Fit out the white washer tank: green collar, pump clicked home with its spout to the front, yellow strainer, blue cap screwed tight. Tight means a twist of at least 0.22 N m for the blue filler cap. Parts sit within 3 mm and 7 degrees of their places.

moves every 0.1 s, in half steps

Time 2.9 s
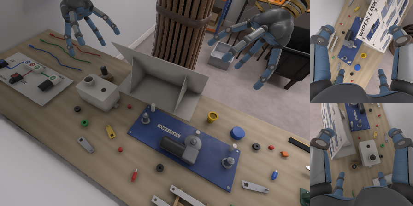C553 R437591400541574447409537482195t500390679i609500679m500609679r391500679e465566521 L569578357444580478444483581195t500610679i610500679m500390679r390500679e618550473

R500498503 L500498503
R500494503 L500492503
R500482503e500482500 L500480503e500482500
R500464503e500464500 L500464503e500464500
R501452504e499456498 L501452504e500456500
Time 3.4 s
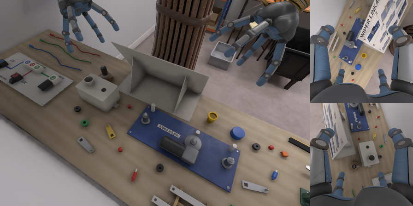C553 R437585400541574447409537482195t500390679i609500679m500609679r391500679e465563521 L569573357444580478444483581195t500610679i610500679m500390679r390500679e618546473

R501446504e497458497 L501446504e500460497
R500452503e499460498 L500452503e500460497
R500458503e499460498 L500458503e500460497
R500462503e500460500 L500462503e500460500
R500462503e500460500 L500462503e498460501
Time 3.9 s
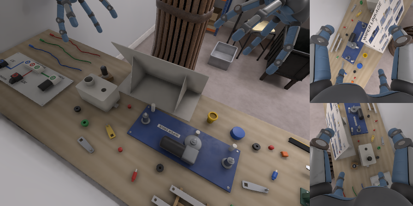C553 R437573400541574447409537482195t500390679i609500679m500609679r391500679e464551521 L569561357444580478444483581195t500610679i610500679m500390679r390500679e618534473

R500472503e503460503 L500472503e498460504
L500486503
hold
hold
hold
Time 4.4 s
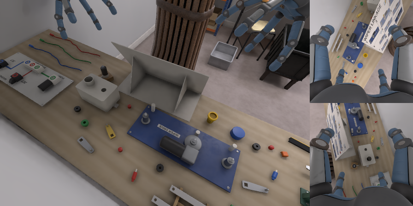C553 R437570400541574447409537482195t500390679i609500679m500609679r391500679e465546521 L569558357444580478444483581195t500610679i610500679m500390679r390500679e618529473

R500496503
B501500499
B506500491
B515499476
B525498460
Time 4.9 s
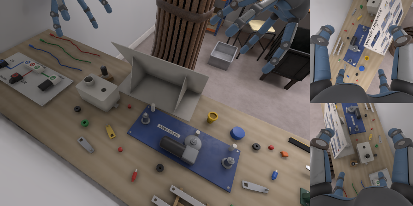C553 R430569403537574445408537487195t500390679i609500679m500609679r391500679e463546521 L560558353442579481449483584195t500610679i610500679m500390679r390500679e615529468

B533497447
B539496439
B541495434
B541495435
B537496440
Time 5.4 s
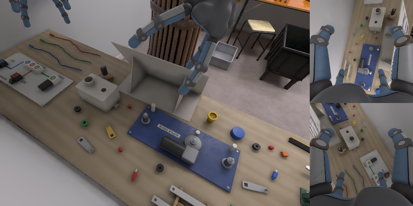C553 R389571415524574437408537509195t500390679i609500679m500609679r391500679e452546523 L503558337440580495470483594195t500610679i610500679m500390679r390500679e587529437

B530497450
B522498463
B512499479
hold
hold
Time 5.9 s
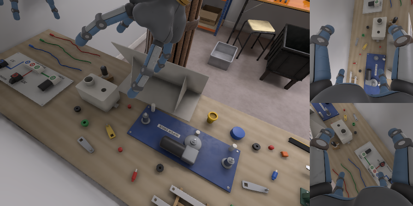C553 R376570424518574435409537518195t500390679i609500679m500609679r391500679e447546526 L482558335440580501479483596195t500610679i610500679m500390679r390500679e571529424

hold
hold
hold
hold
hold
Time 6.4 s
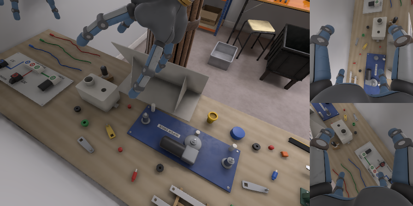C553 R376570424518574435409537518195t500390679i609500679m500609679r391500679e447546526 L482558335440580501479483596195t500610679i610500679m500390679r390500679e571529424

hold
hold
hold
L484514503498500494500t500495500i495500500m500505500r505500500
L463534505496498488500t500489500i489500500m500511500r511500500
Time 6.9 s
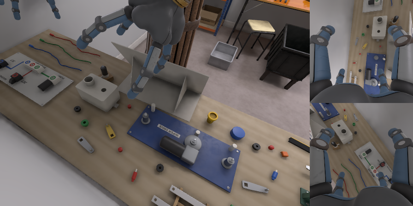C553 R376570424518574435409537518195t500390679i609500679m500609679r391500679e447546526 L480561335442581500478485596193t500606679i606500679m500394679r394500679e571529423

L444552507487496477500t500489500i488500500m500512500r512500500
L434562508477494469500t500491500i489500500m500511500r511500500
L427570508471492467500t500494500i489500500m500511500r511500500
R501498504 L424574511470492470500t500495500i489500500m500511500r511500500e465518482
L424574511474494477500t500494500i489500500m500511500r511500500e459520482
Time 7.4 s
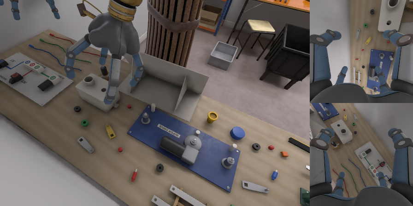C553 R376570424518574435409537518195t500390679i609500679m500609679r391500679e447546526 L463578335464591481472509596163t500593679i589500679m500411679r411500679e563534419

L425576507483496485500t500493500i489500500m500511500r511500500e447524486
L427578505497498490500t500492500i489500500m500511500r511500500e429530486
L429578504508500491500t500492500i489500500m500512500r511500500
L434572502517502486500t500491500i488500500m500512500r512500500
L442564501522502482500t500491500i488500500m500512500r512500500
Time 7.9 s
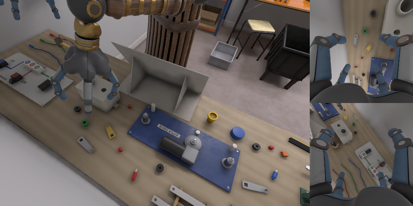C553 R376570424518574435409537518195t500390679i609500679m500609679r391500679e447546526 L442602335478596483473510596129t500579679i570500679m500430679r430500679e541542415

L447556502520500481500t500491500i488500500m500512500r512500500e368526494
L454550504515500480500t500491500i488500500m500512500r512500500e372518501
L461546506513500481500t500490500i488500500m500512500r512500500
L463544505512500480500t500488500i488500500m500512500r512500500
L464542504509500482500t500488500i487500500m500513500r513500500
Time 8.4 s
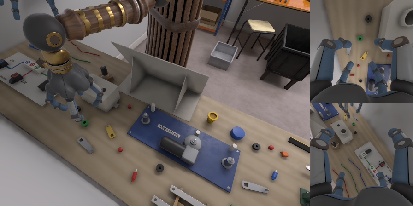C553 R376570424518574435409537518195t500390679i609500679m500609679r391500679e447546526 L430617336495600499475499597094t500563679i552500679m500448679r448500679e504547417

L467540504503500487500t500488500i487500500m500513500r513500500
L480532501499500493500t500487500i487500500m500513500r513500500
L491520502t500487500i488500500m500512500r512500500
L500510500t500487500i494500500m500506500r506500500
L501504502t500487499i495500499m500504499r505500499
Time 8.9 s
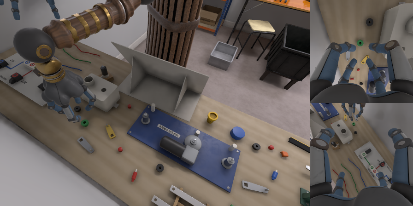C553 R376570424518574435409537518195t500390679i609500679m500609679r391500679e447546526 L426623336500600500475500597058t500542679i536500679m500464679r464500679e491545418

Lt500495498i491500497m500509497r509500497
Lt500483492i471500486m500529486r529500486
Lt500496501i501500501m500499501r499500501
Lt500490497i489500495m500511495r511500495
Lt500505504i515500506m500485506r485500506
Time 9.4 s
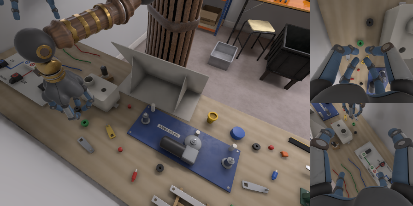C553 R376570424518574435409537518195t500390679i609500679m500609679r391500679e447546526 L426624337500600500475500597029t500528676i521500674m500479674r479500674e491545418

hold
hold
L503496503i505500502m500495502r495500502
hold
hold
hold
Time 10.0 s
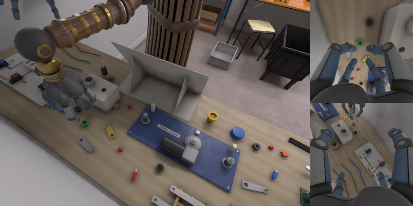C553 R376570424518574435409537518195t500390679i609500679m500609679r391500679e447546526 L426623337500600500475500597047t500534679i534500679m500467679r467500679e492545418

L499520498
L496542495
L497556497
L500564500
L501566502
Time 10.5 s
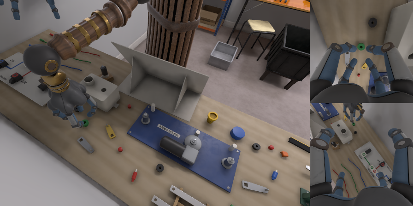C553 R376570424518574435409537518195t500390679i609500679m500609679r391500679e447546526 L426636336500600500475500597048t500534679i534500679m500466679r466500679e487544417

L503562503
L503550503
L500534503
L501520502
L501510502
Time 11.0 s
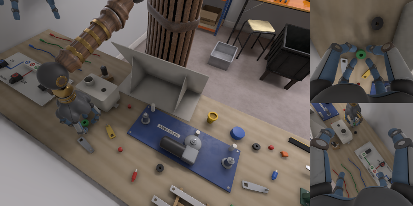C553 R376570424518574435409537518195t500390679i609500679m500609679r391500679e447546526 L426648336500600500475500597048t500534679i534500679m500466679r466500679e483543416

L501504502
hold
hold
hold
L500494503t500495500i495500500m500505500r505500500
L498492504
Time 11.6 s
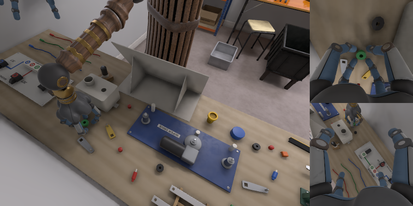C553 R376570424518574435409537518195t500390679i609500679m500609679r391500679e447546526 L425649336500600500475500597046t500533679i533500679m500467679r467500679e483543416

L498494504t500495500i495500500m500505500r505500500
Lt500495500i495500500m500505500r505500500
Lt500495500i495500500m500505500r505500500
Lt500495500i495500500m500505500r505500500
Lt500495500i494500500m500506500r506500500
